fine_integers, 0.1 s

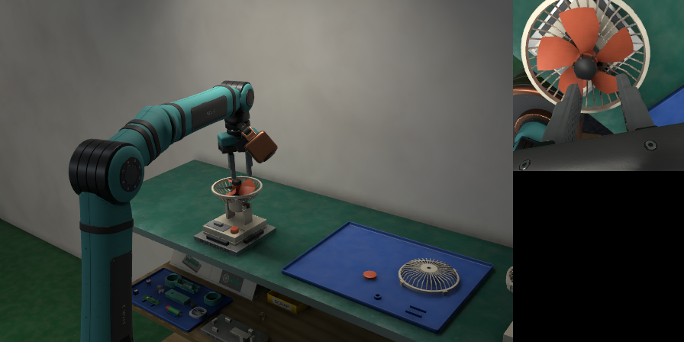R 661 292 205, 0 0 -100, 94 -34 0, 37. Camera -291 -1006 863, 57 73 -38, 78 -63 -5
66080,29208,20498,25712,17957,4,3660

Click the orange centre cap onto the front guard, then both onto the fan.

67636,22193,21028,25674,18009,19,3660
